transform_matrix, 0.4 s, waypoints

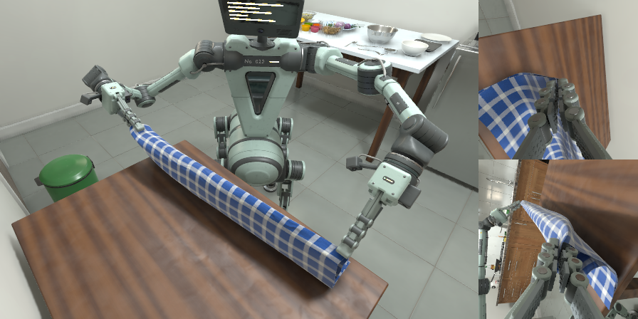R 476 -381 889, 66 67 -34, -18 -30 -94, 2. L 872 118 897, 50 -53 -68, 48 -49 73, 2. Camera 1164 -86 1339, -77 1 -63, -1 100 2
right matrix: 0.733 -0.181 0.655 0.476 -0.675 -0.304 0.672 -0.381 0.078 -0.935 -0.345 0.889; gripper: 0.002
left matrix: 0.720 0.477 0.503 0.872 0.693 -0.490 -0.528 0.118 -0.006 0.729 -0.684 0.897; gripper: 0.002

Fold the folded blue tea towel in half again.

right matrix: 0.651 -0.351 0.673 0.475 -0.733 -0.059 0.678 -0.379 -0.198 -0.935 -0.295 0.892; gripper: 0.005
left matrix: 0.715 0.478 0.510 0.872 0.699 -0.489 -0.521 0.122 0.000 0.729 -0.684 0.902; gripper: 0.000
